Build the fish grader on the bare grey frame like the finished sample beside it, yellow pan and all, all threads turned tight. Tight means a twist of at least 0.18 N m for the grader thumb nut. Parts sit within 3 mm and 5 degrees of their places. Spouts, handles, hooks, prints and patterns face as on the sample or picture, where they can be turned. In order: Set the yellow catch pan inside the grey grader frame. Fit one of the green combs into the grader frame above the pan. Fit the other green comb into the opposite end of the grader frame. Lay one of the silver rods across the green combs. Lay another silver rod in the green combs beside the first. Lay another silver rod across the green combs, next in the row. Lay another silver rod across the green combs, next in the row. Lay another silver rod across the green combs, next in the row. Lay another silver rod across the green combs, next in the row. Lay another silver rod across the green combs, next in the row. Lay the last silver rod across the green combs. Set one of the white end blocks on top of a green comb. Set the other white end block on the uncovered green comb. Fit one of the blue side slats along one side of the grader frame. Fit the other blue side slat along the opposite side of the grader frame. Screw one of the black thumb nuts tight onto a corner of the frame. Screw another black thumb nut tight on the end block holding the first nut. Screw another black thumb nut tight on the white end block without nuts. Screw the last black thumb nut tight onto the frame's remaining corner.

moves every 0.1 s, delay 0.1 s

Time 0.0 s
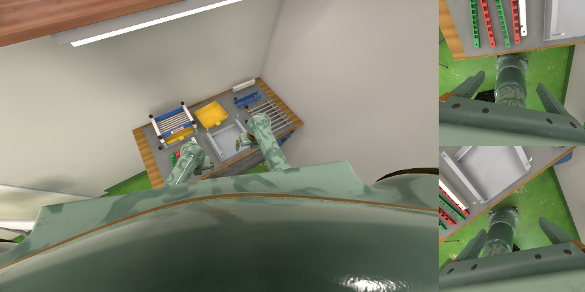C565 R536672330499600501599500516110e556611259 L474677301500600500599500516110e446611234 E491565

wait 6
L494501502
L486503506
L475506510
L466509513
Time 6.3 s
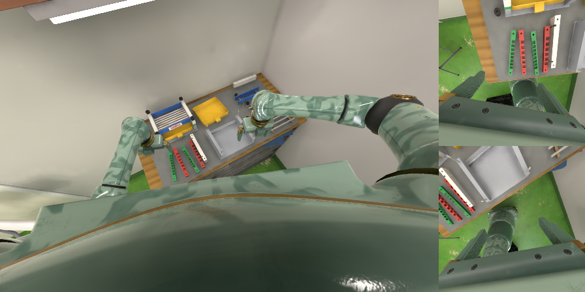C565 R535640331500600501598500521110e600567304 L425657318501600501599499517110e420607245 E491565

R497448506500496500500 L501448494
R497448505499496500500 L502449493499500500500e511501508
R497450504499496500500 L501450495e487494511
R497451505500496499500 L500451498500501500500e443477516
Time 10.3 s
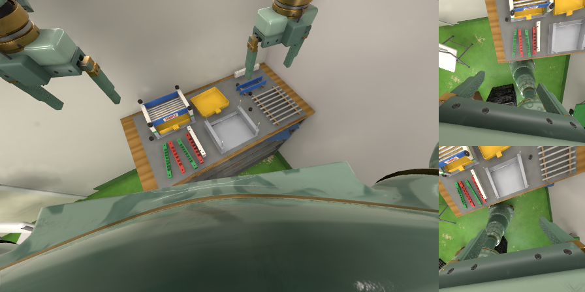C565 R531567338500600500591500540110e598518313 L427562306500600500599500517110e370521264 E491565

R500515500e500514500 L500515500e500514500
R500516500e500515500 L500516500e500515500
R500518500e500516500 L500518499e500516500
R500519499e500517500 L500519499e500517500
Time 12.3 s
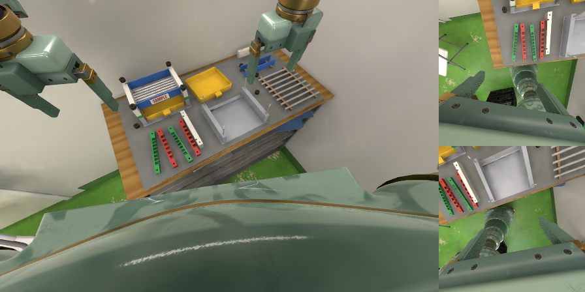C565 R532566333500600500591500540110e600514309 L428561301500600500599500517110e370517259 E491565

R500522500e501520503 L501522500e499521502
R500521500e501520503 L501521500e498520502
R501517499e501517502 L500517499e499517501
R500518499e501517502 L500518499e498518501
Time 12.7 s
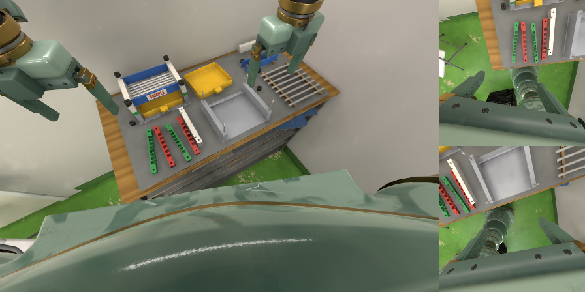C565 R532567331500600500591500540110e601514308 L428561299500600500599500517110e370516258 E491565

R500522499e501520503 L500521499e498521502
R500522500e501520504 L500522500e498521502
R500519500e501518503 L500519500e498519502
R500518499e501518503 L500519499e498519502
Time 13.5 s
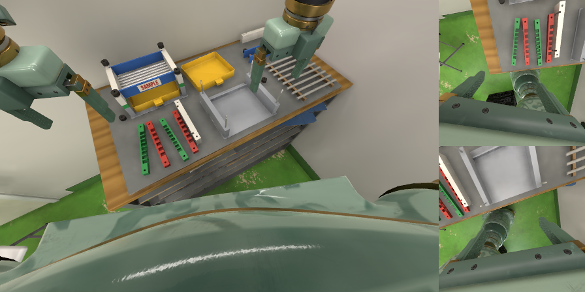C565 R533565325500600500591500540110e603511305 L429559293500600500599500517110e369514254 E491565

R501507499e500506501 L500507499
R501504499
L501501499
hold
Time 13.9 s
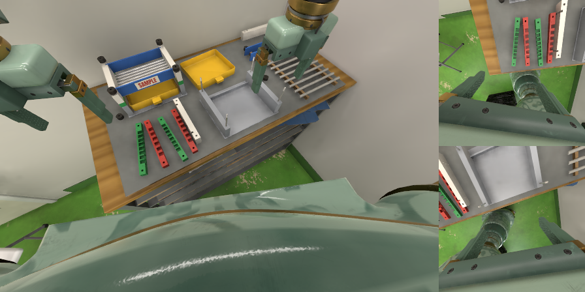C565 R533564324500600500591500540110e603511304 L430559292500600500599500517110e369514253 E491565

L500501500501500500500
hold
hold
R500501500 L500502499
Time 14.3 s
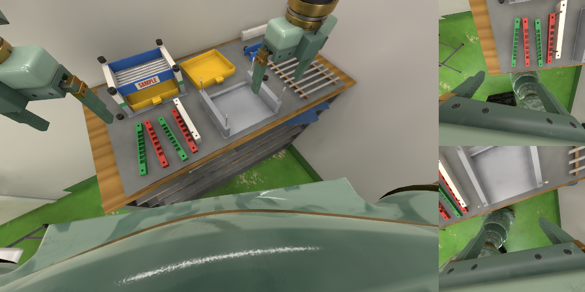C565 R533565324500600500591500540110e603511304 L430559292500600501599500517110e369514253 E491565

R500508500e499503501 L500508500499500500500e500505501
R499517500e500510502 L500516500e499512502
R500524501e500517504 L500523501e498519503
R500526501e501519505 L500526501e497522503
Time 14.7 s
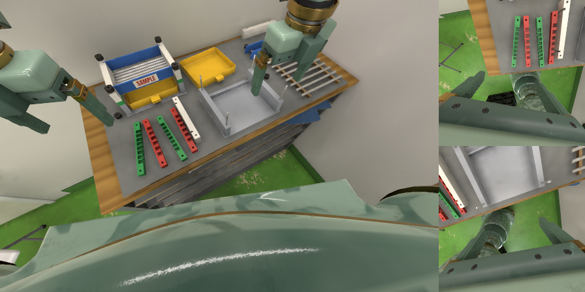C565 R534566321500600500591500540110e604508302 L430561289500600500599500517110e369512251 E491565

R500521500e501517504 L500521500e498519503
R500519499500499500500e501517504 L500520499e498519503
R500520499e501518504 L500520499e498520503
R500517499500500500500e501517504 L500517499e498520503
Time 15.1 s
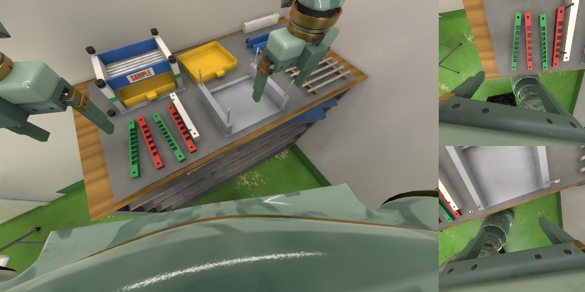C565 R534566318500600500591500541110e604508301 L430561286500600500599500517110e369513249 E491565

R500509498e501511501 L500509499e498514502
L501502498
hold
hold
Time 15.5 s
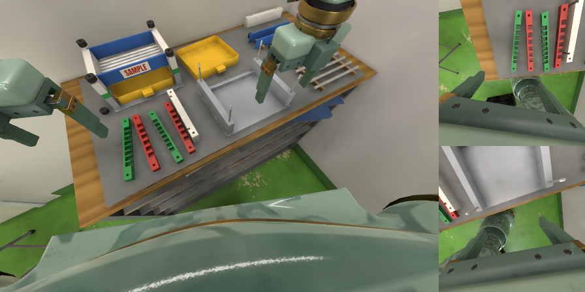C565 R535563315500600500591500541110e605505299 L431558283500600500599500517110e369511247 E491565

L500501500500500500500
hold
E504494
E515474
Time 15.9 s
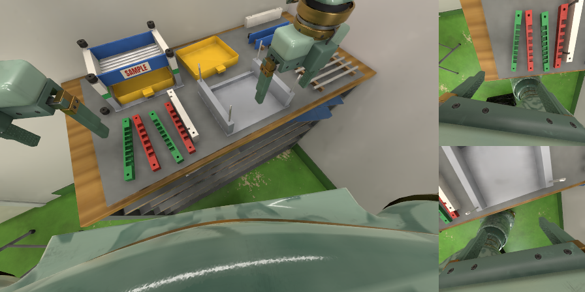C564 R535563315500600500591500541110e605506298 L431558283500600500599500516110e369511248 E492564

E529451
E535440
E528452
hold
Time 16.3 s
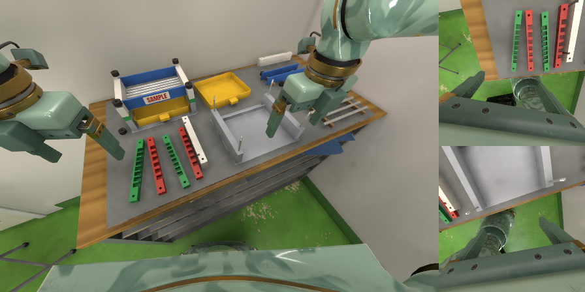C552 R544567306500600500596500529110e612509281 L438562288500600500600500504110e371515260 E499552

hold
hold
hold
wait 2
R498503508501499500497
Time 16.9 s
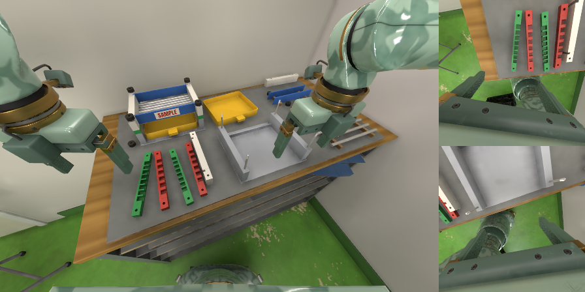C550 R546568305500600500596500527110e613510278 L439562289500600500600500502110e372516263 E500550

R494506518502499501489
R489511531503498502500
R486514542504497502492
R484517548505496502500
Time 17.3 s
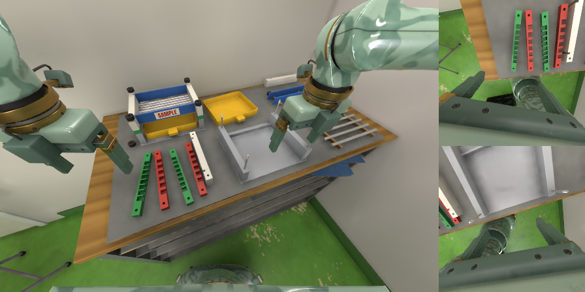C550 R543571315498600503596501529091e608514285 L439562289500600500600500502110e372516263 E500550

R483518550506496502491
R483518551506496502500
R483518552506496502492
R483517552507496502500
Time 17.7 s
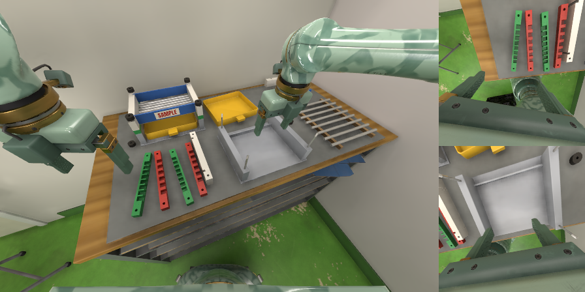C550 R535579337495599509594501535074e598522295 L439562289500600500600500502110e372516263 E500550

R483517551507496502491
R483518551507496502500
R483518551506496502493
R483516549506496502500
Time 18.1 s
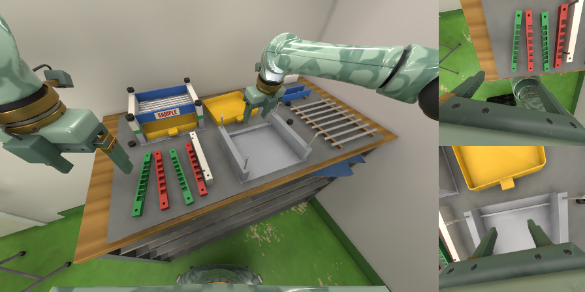C550 R528587359492598517591501541058e584531302 L439562289500600500600500502110e372516263 E500550

R485515545506497502500
R489511533505498501500
R493506521504499500500
R497502510
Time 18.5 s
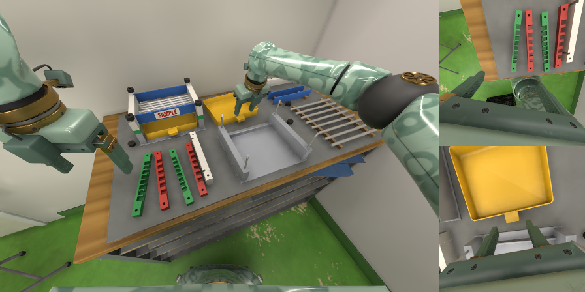C550 R522592376489597522589500545058e571537306 L439562289500600500600500502110e372516263 E500550

R499500503502500500497
hold
hold
hold
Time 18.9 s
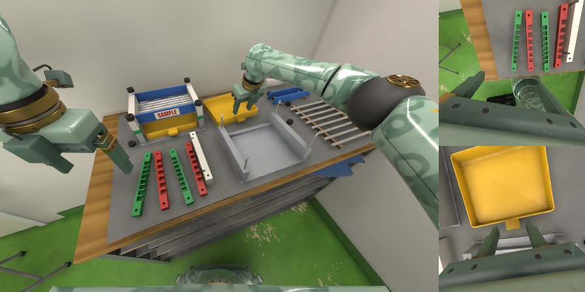C550 R521593377489596524589499545055e570537306 L439562289500600500600500502110e372516263 E500550

hold
hold
R500499500
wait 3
R500507499500499501500
R500515499
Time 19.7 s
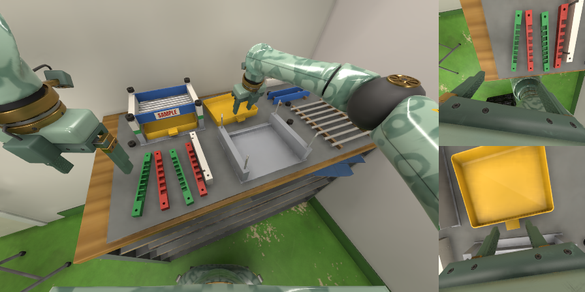C550 R521594378488596524589500545055e570538306 L439562289500600500600500502110e372516263 E500550

R501521500
R500523500
R500519499
R500513499
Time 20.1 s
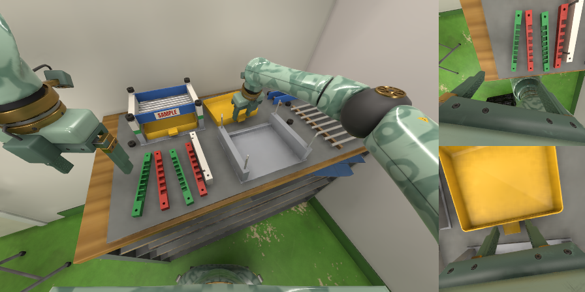C550 R521603378488596524589500545055e570543306 L439562289500600500600500502110e372516263 E500550

R500506499
R500502499
hold
R500499500499500500470
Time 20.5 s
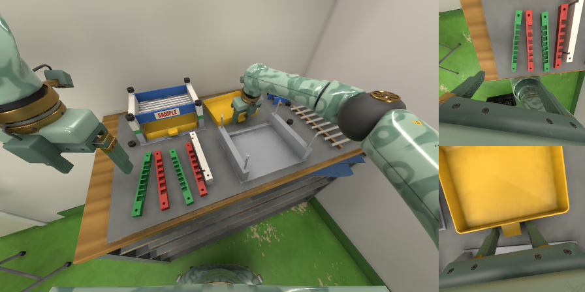C550 R521605378488596524589500545055e570544306 L439562289500600500600500502110e372516263 E500550

Re497496499
R500499499500500500500
hold
hold
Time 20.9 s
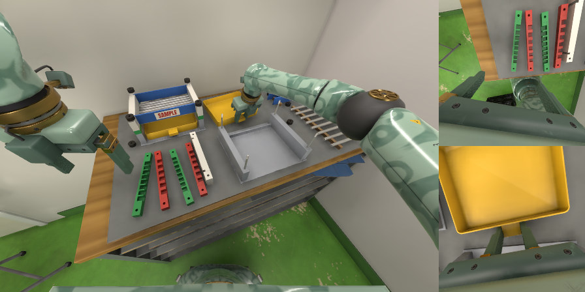C550 R521605378488597523589501545035e569544306 L439563289500600500600500502110e372516263 E500550

hold
R500490500
R500479500
R499466500
R500458499
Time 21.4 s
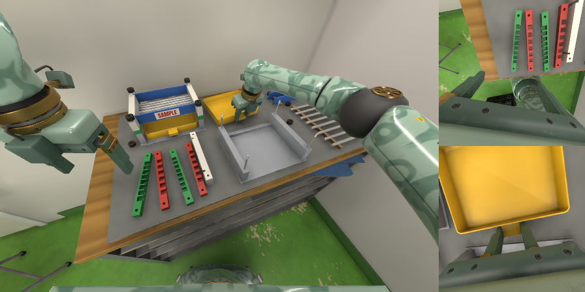C550 R521600378488597523589500545035e570540306 L439563289500600500600500502110e372516263 E500550

R501453499
R502453496501501500500
R505455488
R508458479e524472492
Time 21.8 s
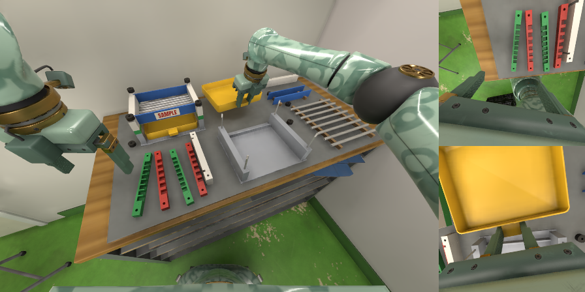C550 R522580376489597523590500545035e573530305 L439563289500600500600500502110e372516263 E500550

R513466468500501501500
R517476458500502501500
R519487451500502501500
R521495448500502500500
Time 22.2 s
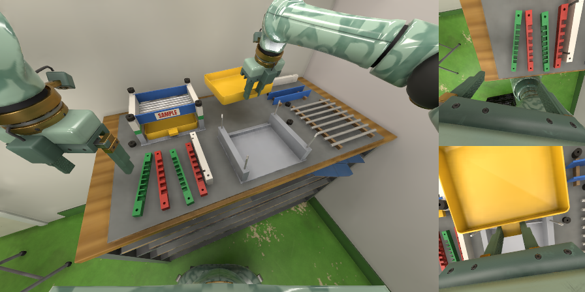C550 R528568361489596524590500543035e590521298 L439563289500600500600500502110e372516263 E500550

R521498447499502500500
R520498446499502500500
R521498446499502500500
R521500447500502500500
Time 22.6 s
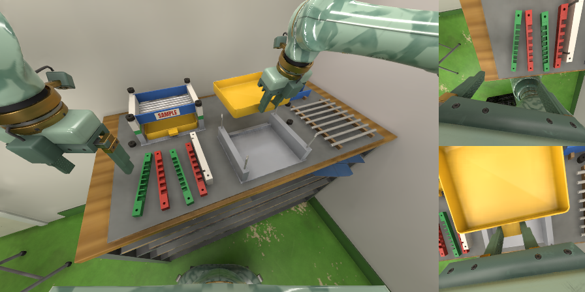C550 R537567339490596524592500540035e607518287 L439563289500600500600500502110e372516263 E500550

R520506450500502501500
R517515455499502501500
R512528467499502500500
R507537480
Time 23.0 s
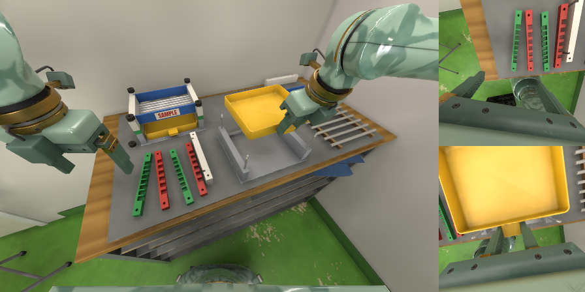C550 R545571319490596525593500537035e618521278 L439563289500600500600500502110e372516263 E500550

R503533491
R501522497
R500510499
hold
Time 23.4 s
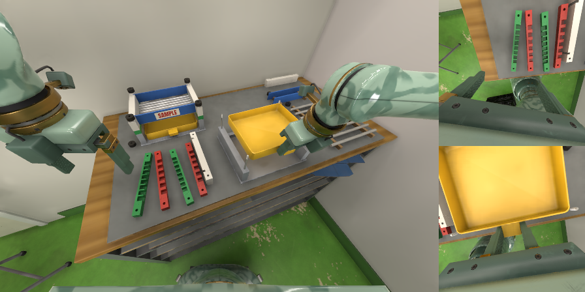C550 R546584316491597524593500536035e619526278 L439563289500600500600500502110e372516263 E500550

hold
hold
hold
R500505499501500501500
R500513500
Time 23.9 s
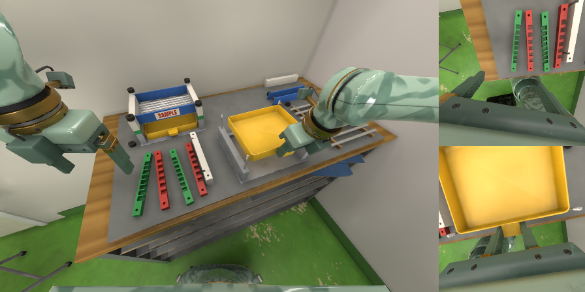C550 R546585316490597524593500536035e620527277 L439563289500600500600500502110e372516263 E500550

R500521500
R500525500
R500526499
R500525499
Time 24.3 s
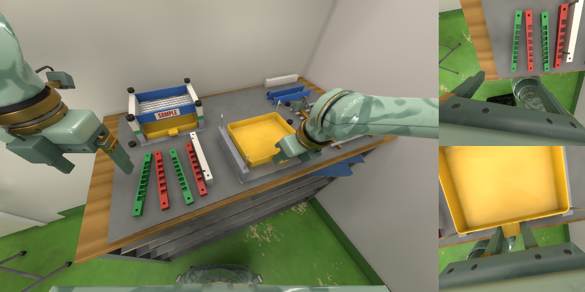C550 R546596316490597524593501536035e620533278 L439563289500600500600500502110e372516263 E500550

R500521499
R500516499
R500511500
R500507500
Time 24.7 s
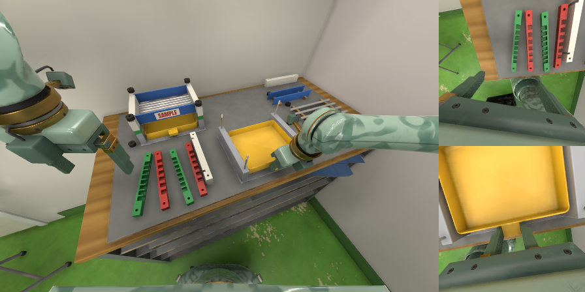C550 R546604316490597524593501536035e619538279 L439563289500600500600500502110e372516263 E500550

R500503500
R500500499
hold
hold
R500500499500500500515
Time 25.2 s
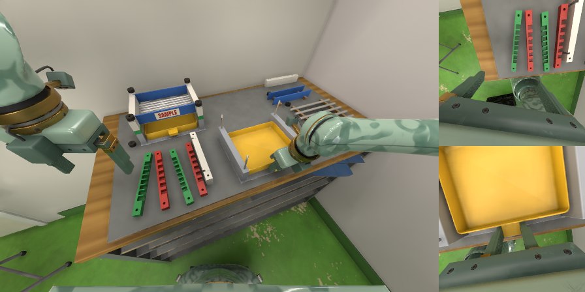C550 R546604316490596525593500536035e619538279 L439563289500600500600500502110e372516263 E500550

hold
hold
R500500500
R500495500
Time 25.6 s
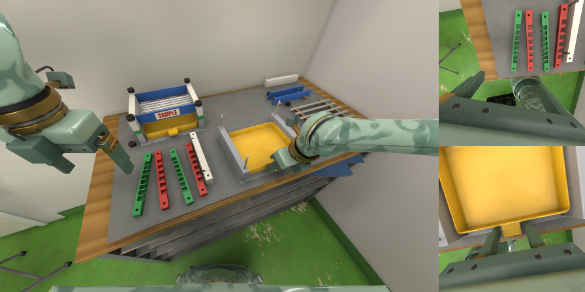C550 R546605316490596525593501536050e619538279 L439563289500600500600500502110e372516263 E500550

R500486500
R504474497499500500500
R511463492497500499500
R520457487495500498500
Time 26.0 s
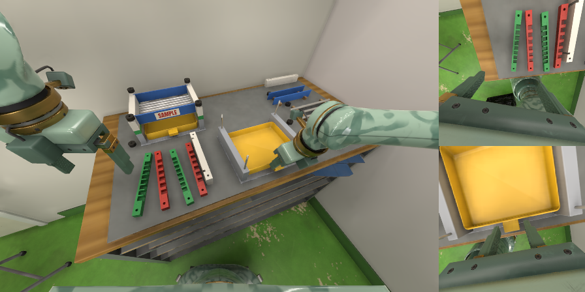C550 R549594314490597523593501536050e621533276 L439563289500600500600500502110e372516263 E500550

R527457483492500497500
R532459479491500496500
R534459478491500496500
R533460479491500496500
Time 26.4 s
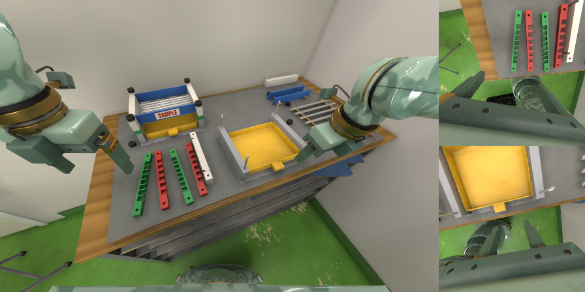C550 R562576306495599512593501536050e628525265 L439563289500600500600500502110e372516263 E500550

R531462480491500496500
R525469484492500497500
R518478488494500497500
R511488493
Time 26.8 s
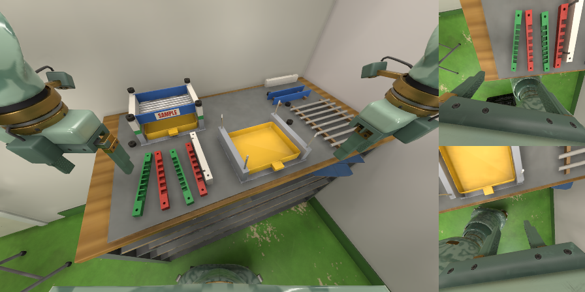C550 R572563299499600502593501536050e631521257 L439563289500600500600500502110e372516263 E500550

hold
R501499499
hold
hold
B500498501
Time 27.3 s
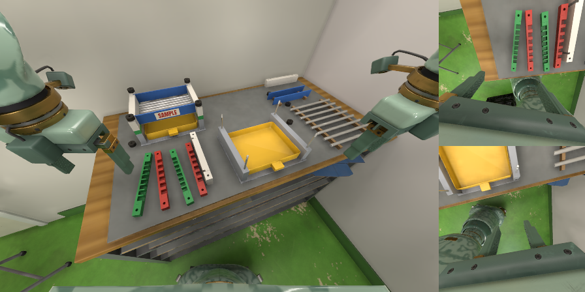C550 R573562299500600501593500536050e631521256 L439563289500600500600500502110e372516263 E500550

B500492505
B500484510
B500476515
B501468520
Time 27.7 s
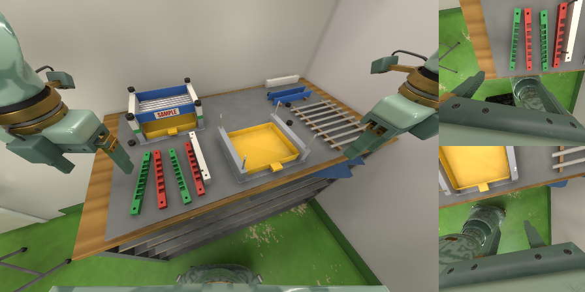C550 R574562299500600501593500536050e631521256 L439563289500600500600500502110e372516263 E500550

B501461524
B501454528
B502449531
B502446533
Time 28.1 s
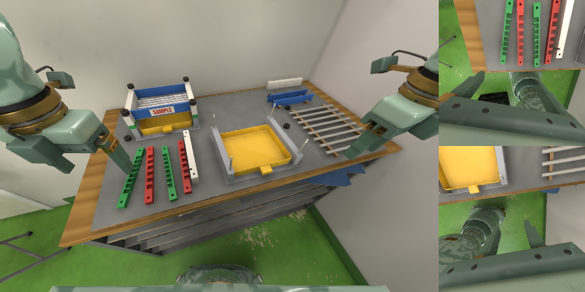C550 R574562299500600501593500536050e631521256 L439563289500600500600500502110e372516263 E500550

B502443535
B502441536
B502441536
B502443535
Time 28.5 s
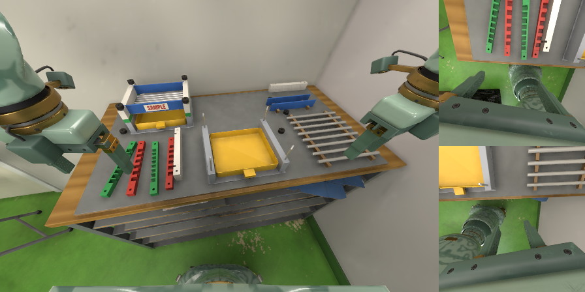C550 R573562299500600501593500536050e631521256 L439563289500600500600500502110e372516263 E500550

B502445534
B502448532
B501453529
B501459525
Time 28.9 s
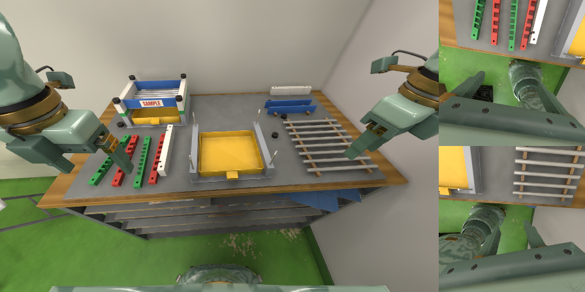C550 R573562299500600501593500536050e630521256 L439563289499600500600501502110e372516263 E500550

B501466521
B501473517
R499499500 B500481512
B500490506
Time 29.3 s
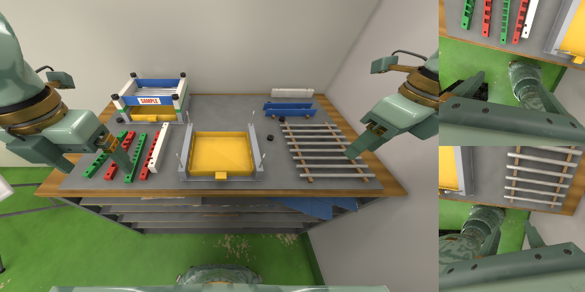C550 R573562299500600500593500536050e630521256 L439563289499600500600501502110e372516263 E500550

hold
hold
hold
hold
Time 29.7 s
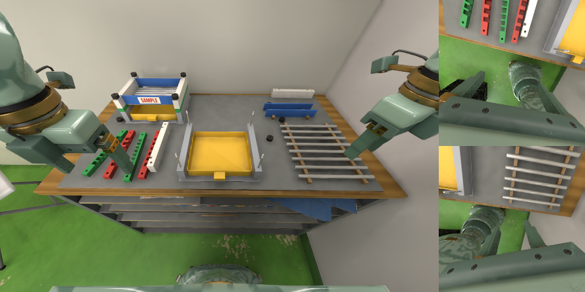C550 R574562299500600501593500536050e631521256 L439563289500600500600500502110e372516263 E500550

hold
hold
hold
L495503505500501500496
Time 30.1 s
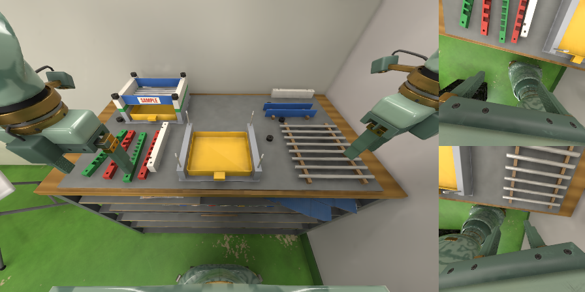C550 R574562299500600501593500536050e631521256 L439563289500600500600500502110e372516263 E500550

L489508511500502500487
L481514519500503500500
L475519526500504500489
L470522530500504500500
